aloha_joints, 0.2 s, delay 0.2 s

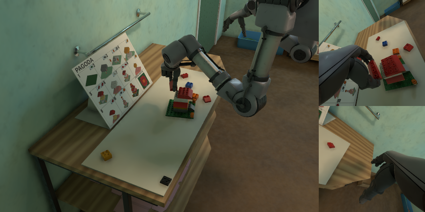R joints -6 6 135 0 -91 0, 401 -303 992, 1 -10 -100, 100 1 1, 96, tips 15 -12 123, 26 105 124, 5 106 125, -16 106 122, -40 102 103. L joints -5 8 123 33 -90 -37, 404 223 915, 0 2 -100, -66 75 1, 57, tips 15 -12 124, 24 -84 126, 5 -85 125, -12 -43 55, -28 -40 51. Torso joints 534. Base. Camera -239 1089 1583, 52 -62 -59, -77 -64 0
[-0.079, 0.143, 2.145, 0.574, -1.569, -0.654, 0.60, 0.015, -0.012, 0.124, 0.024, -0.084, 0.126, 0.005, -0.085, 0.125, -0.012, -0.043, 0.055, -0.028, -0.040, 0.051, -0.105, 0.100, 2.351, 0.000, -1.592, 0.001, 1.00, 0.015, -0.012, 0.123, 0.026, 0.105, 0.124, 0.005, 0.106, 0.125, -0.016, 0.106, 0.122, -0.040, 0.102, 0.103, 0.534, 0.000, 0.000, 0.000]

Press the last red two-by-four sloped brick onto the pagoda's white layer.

[-0.017, 0.110, 2.050, 0.644, -1.640, -0.851, 0.45, 0.019, -0.046, 0.116, 0.023, -0.066, 0.123, 0.005, -0.067, 0.121, -0.012, -0.043, 0.056, -0.027, -0.040, 0.051, -0.105, 0.102, 2.351, 0.003, -1.592, 0.003, 1.00, 0.015, -0.012, 0.123, 0.026, 0.105, 0.124, 0.005, 0.106, 0.125, -0.016, 0.106, 0.122, -0.040, 0.102, 0.103, 0.534, 0.000, 0.000, 0.000]
